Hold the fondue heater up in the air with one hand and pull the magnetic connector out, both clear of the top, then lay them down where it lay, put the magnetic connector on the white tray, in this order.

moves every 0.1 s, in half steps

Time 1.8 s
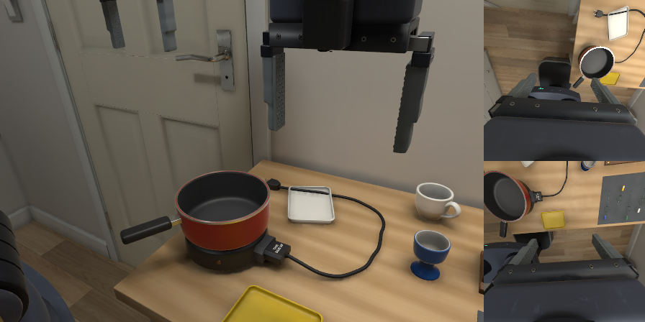C527 R519531322500600500585500448110e452469281 L456519395500600500585500448110e381477378

R498498500 L496498499500500500460
L499508496500500500460
R496498499 L504524491500500500460
L510548484
L516574475500500500460
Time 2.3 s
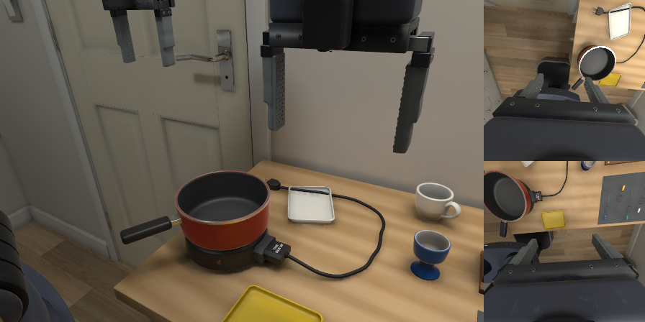C527 R518531322500600500585500448110e452469281 L457525393500600500585500448082e381477378

L522590470500500498462
L525598467
L523600466
L525602467
L524596469
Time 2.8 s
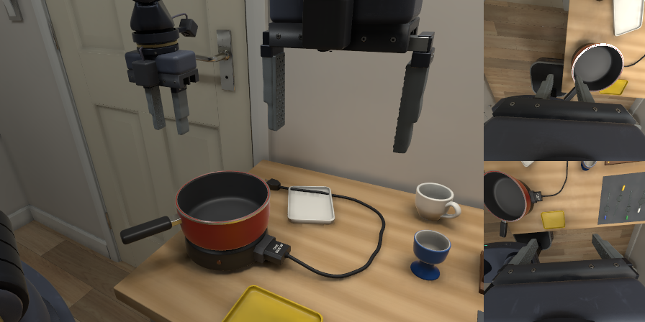C527 R519531322500600500585500448110e452469281 L465555384500600500585500448044e387480377

L522594468
L517578473
L511550482
L504528491
L501508496
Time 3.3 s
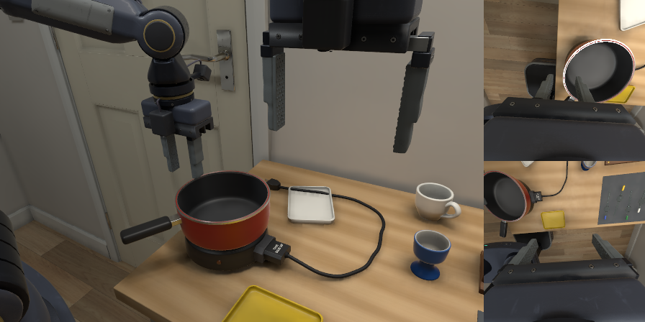C527 R518531322500600500585500448110e452469281 L469570379500600500585500448044e395485376

hold
hold
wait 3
L496496501
hold
L496498499
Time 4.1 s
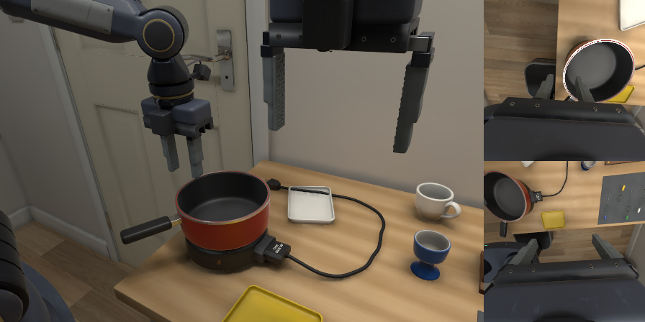C527 R518531322500600500585500448110e452469281 L469570379500600500585500448044e395485376

L496500499
hold
R498500500500498500460 L498500500
R497502503502494500460 L498510500
R498508508504488501460 L496522499
R497518514508480500460 L496538499
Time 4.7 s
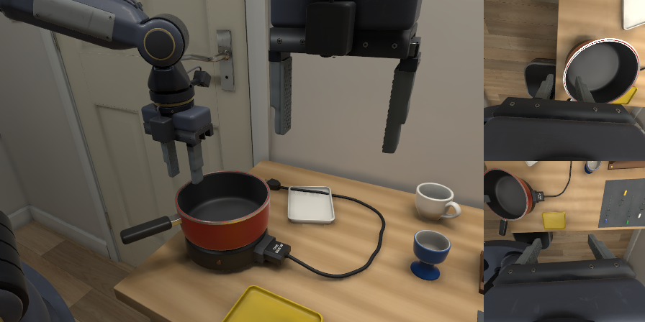C527 R519532324499600502588502453086e452469281 L469574379500600500585500448044e395485376

R497524520512472501469 L498550500
R497526522514468503500 L498552500
R499528522512466503500 L498542500500500500482
R499528522512466503500 L498526500
R496528524514464503500 L496516499500500500460
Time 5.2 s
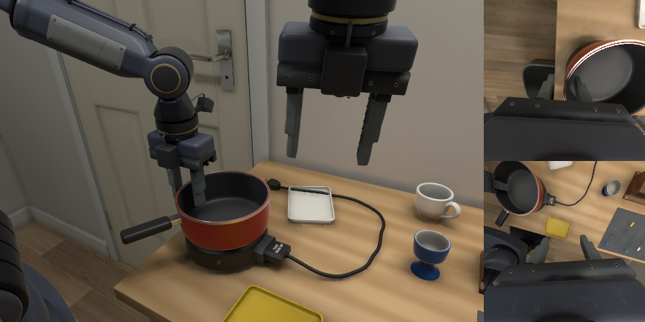C527 R519540330494599513598508483062e455470283 L469585379500600500585500448033e399489377

R496528524514464501500 L498506500498500500460
R496528524514466501500
R497528522514466503500
R497528522514466503500
R497528522514466503500
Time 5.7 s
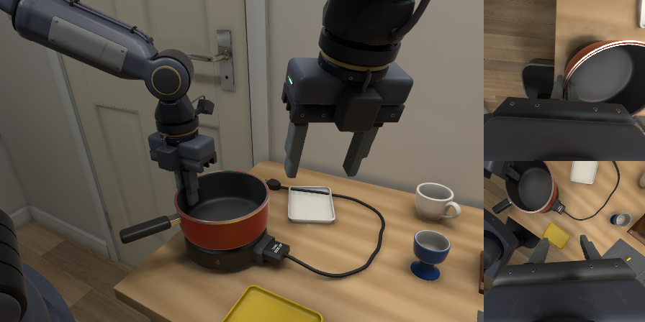C527 R518549336485596522598511518062e460471287 L469586379500600499585499448006e400489377

R495528521514464503500
R497526522514464501500
R497526522514466501500 L496496499
R495528521512466503500 L496492499
R495528521512466503500 L496486499
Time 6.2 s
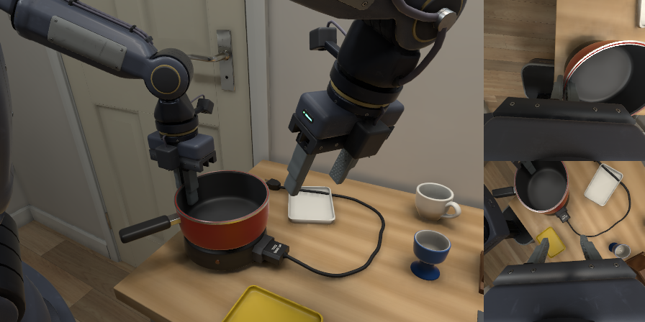C527 R518557343474593526586510550062e468473292 L469585379500600499585500448006e399489377

R495528519514466501500 L498476500
R497526520514466501500 L503462497
R495526519514466503500 L510450494
R495526519512466503500 L516442496
R495526519512466503500 L520444493
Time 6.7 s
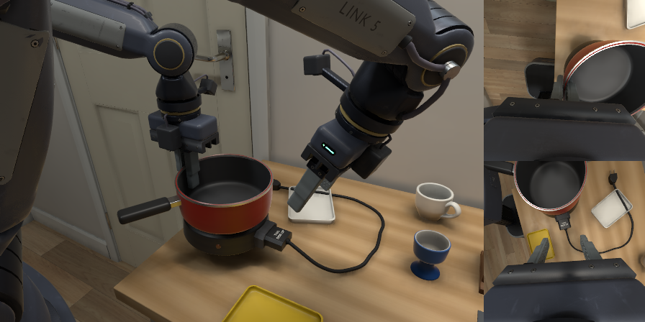C527 R518565348462589527564504576062e477478297 L471575378498600500585502448006e399488375

R496524517512470503500 L520452493499500496500
R497518512510478500500 L516464494
R496510507506486499500 L512476495
L505486497
hold
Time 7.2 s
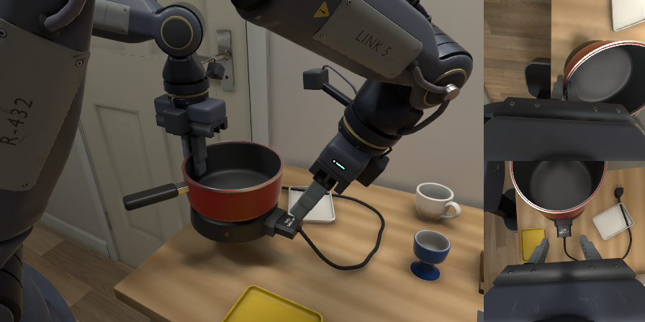C527 R517569351457587526552500585062e482482300 L474569377498600501585502447006e400488373

L498492500
L498492500497500495500
L498492500495500495500
hold
R496496499 L499494498497500495500
R494496499
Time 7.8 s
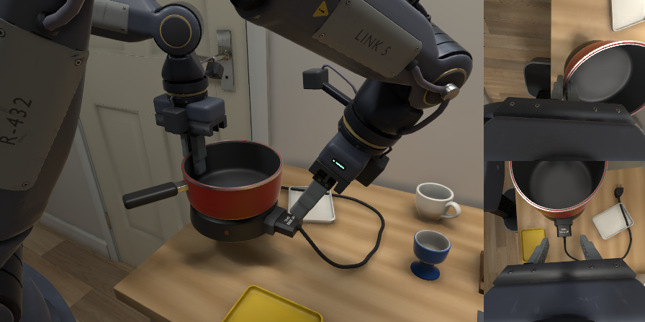C527 R517568351458587527552500585062e482482300 L474569377499600500585501447006e399488374

L499494498497500495500
hold
L500494500497500495500
hold
R496502499
R493508502
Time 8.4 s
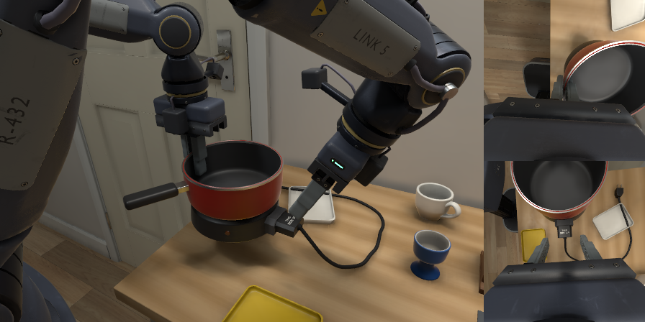C527 R517569351458587527552500585062e482481299 L474569377500600500585500447006e399488374

R489518503501502502500
R484528506
R482532508501502502500
R479530509
R482528508502500500500
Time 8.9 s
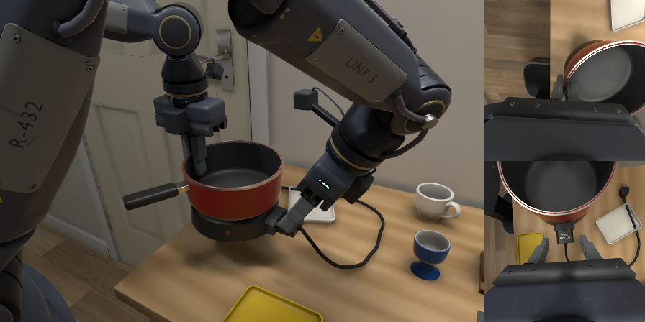C527 R513576353456585528554500584062e484483301 L474569377499600500585500447006e399488374

R484524506
R489516503
R493510504
R495504503
hold
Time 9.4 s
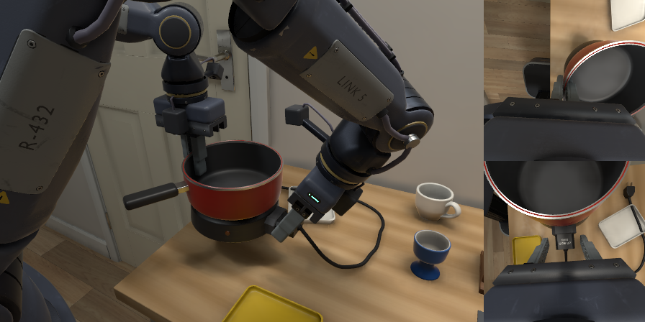C527 R511581354456585528554500584062e485484301 L474569377499600500585500447006e399488374

hold
R496498499500500500460
R496498499500500500460
R498498500500500500460
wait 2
R496498499500500500460
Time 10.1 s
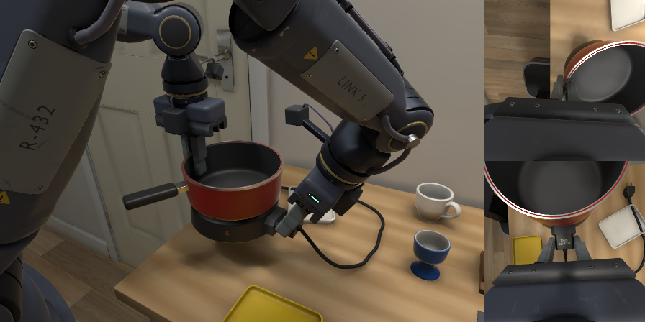C527 R511581354456585528554500584037e485484301 L474569377499600500585500447006e399488374

R496498499500500500462 L498492500
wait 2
R501498496
R506498493
R513498489
R519498488
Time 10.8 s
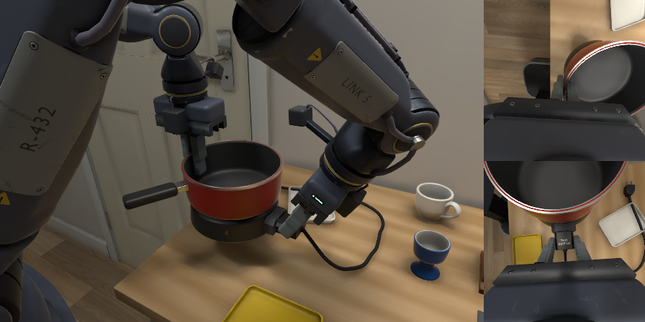C527 R513581353456585528554500584037e486485301 L474569377500600499585500447006e399488374

R529498493
R532498497
R524498502
R516498502
R506498501
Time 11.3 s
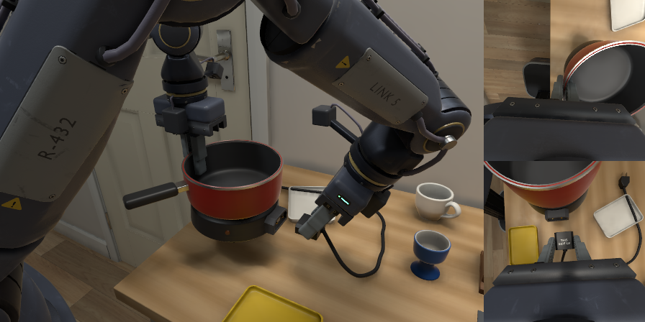C527 R520581352455585528553500585037e489488303 L474569377500600500585500447006e399488374

hold
hold
R498498508500506500500 L494500499
R501500521500512500500 L489508502
R503504538500520498500 L483520504
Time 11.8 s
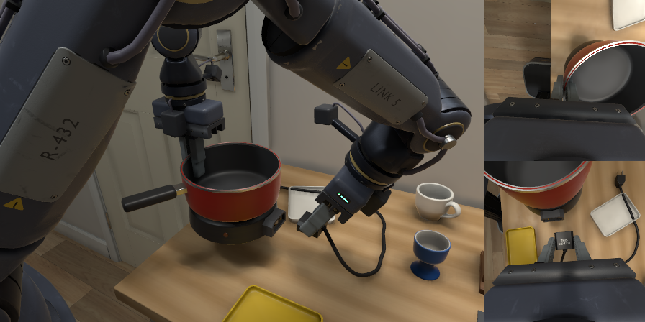C527 R521581355457585530557500582037e489488303 L473570377500600500585500447006e399487375

R504508550499526498500 L478530507
R504510559498530500500 L478536505
R508510562500534500500 L481538503
R509510564500536498500 L487534501
R508508562499534498500 L494524501
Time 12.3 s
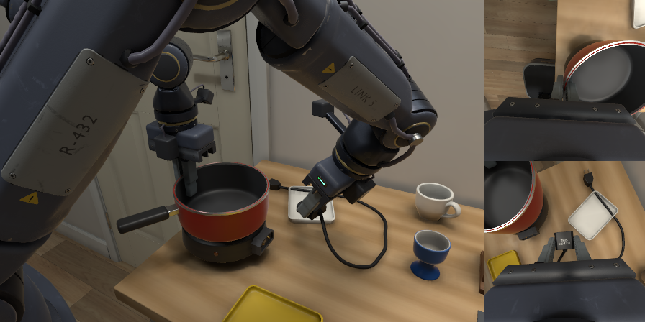C527 R523584370468586540578500562037e490489308 L469581379500600500585500448006e398488376

R508510562499534498500 L498516500
R508514560500534498500 L499510498
R507516557500534498500 L499504498
R506520553499532498500 L499506498500500500528
R507524547499532498500
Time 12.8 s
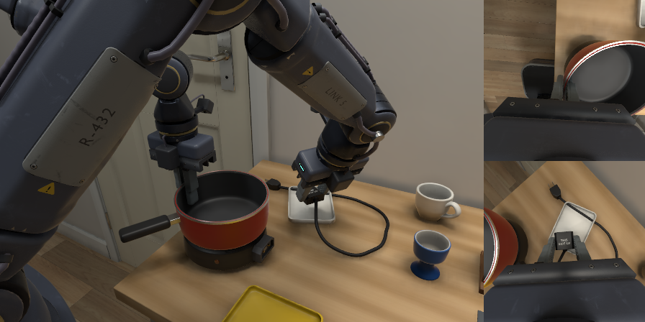C527 R525589387483587547594500535037e490491316 L469585379500600499585500448006e400489377

R507524541500530500500
R503518530500522500500
R502512519500514498500
R500504508
hold
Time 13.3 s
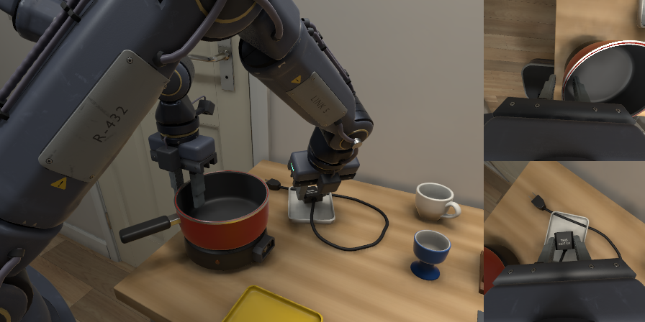C527 R527594394492587549598499517037e490493321 L469586379500600499585500448034e400489377

hold
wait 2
R498500500 L496490499
R498506500 L496478499
R498512500500500502500 L498460500
R498518500 L498444501
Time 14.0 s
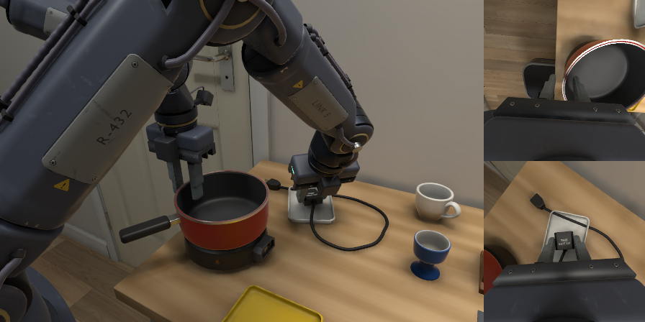C527 R527596394491587549598500518037e491494322 L469580379500600499585500448034e398488376

R498516500 L491434504
R498512500 L486430507
R496508499 L477430511
R498504500 L472434514
R498500500 L474448514
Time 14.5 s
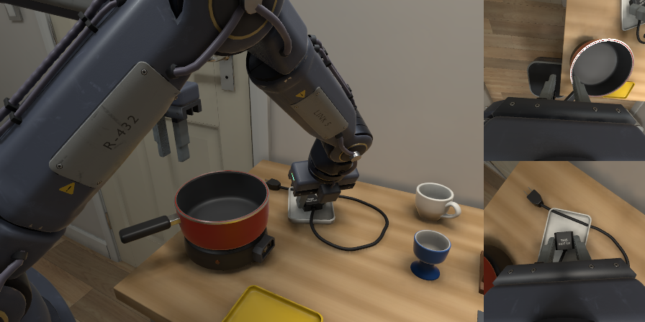C527 R527599394491587549598500518037e492496323 L464562382500600500585500447034e390481376

R498500500500500500512 L481466510
L488484505
hold
hold
hold
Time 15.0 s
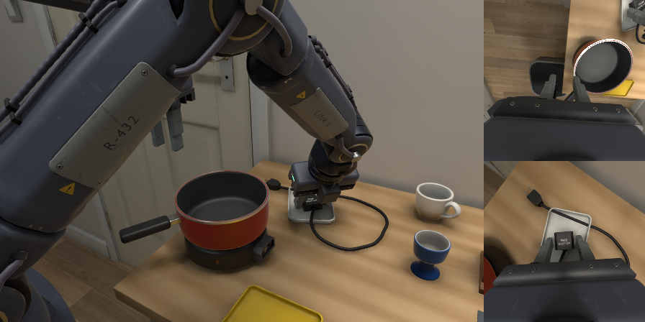C527 R527600394491587549598501518049e492496323 L462559383500600499585500448034e387480376

hold
hold
hold
R499490498
R499480496
R498466493
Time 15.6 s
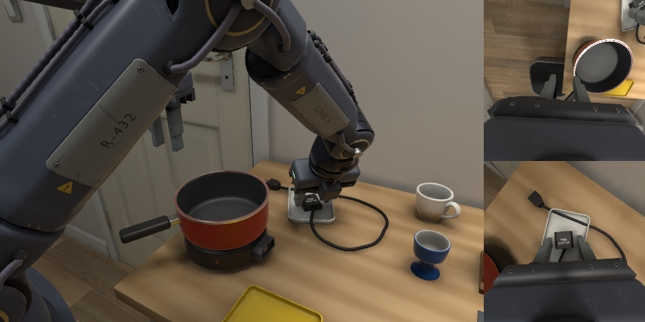C527 R527597394491587549598500518049e492495322 L462559383500600499585500448034e387480376

R498452491
R501436486
R502428482
R500426482
R500428484e471470485
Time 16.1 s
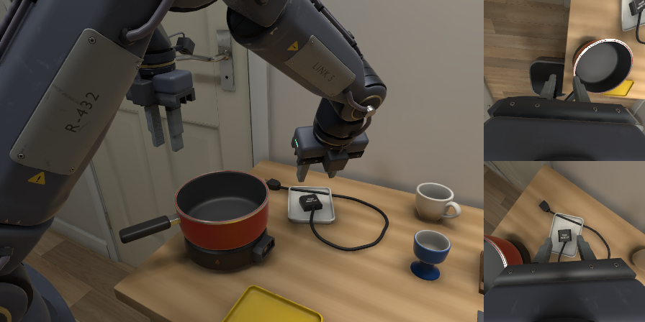C527 R528579389491587549598500518049e485487316 L462559383500600499585500448034e387480376

R499448487
R498466491
R499482496
hold
R498498500
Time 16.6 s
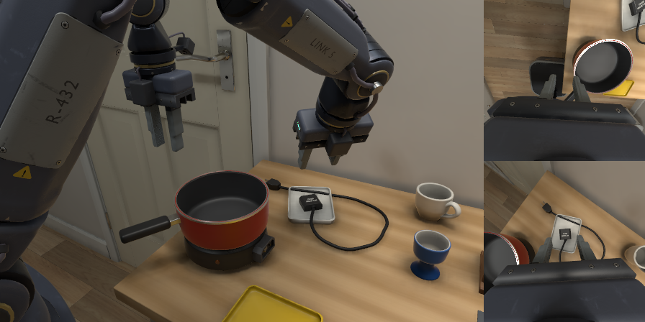C527 R528573388491587549598501518049e482483314 L462559383500600499585500448034e387480376

hold
hold
hold
hold
hold
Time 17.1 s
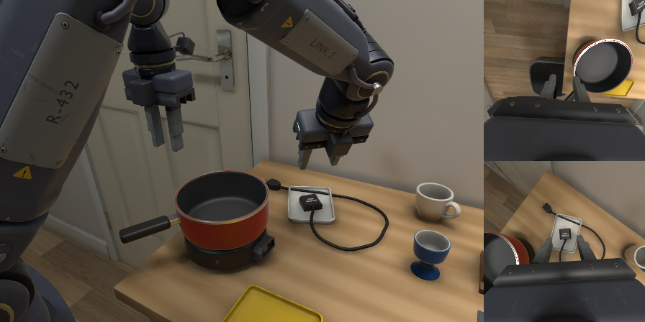C527 R528573388491587549598501518049e482483314 L462559383500600499585500448034e387480376

hold
hold
hold
hold
hold
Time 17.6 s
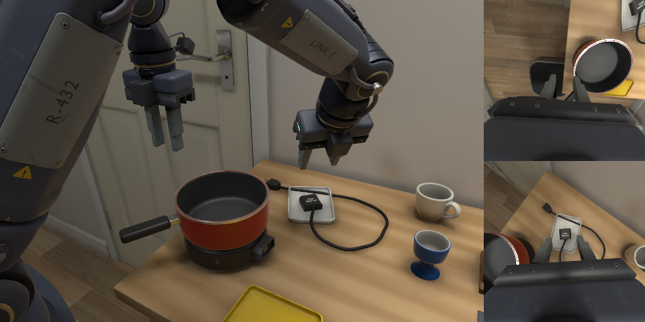C527 R528573388491587549598501518049e482483314 L462559383500600499585500448034e387480376

done
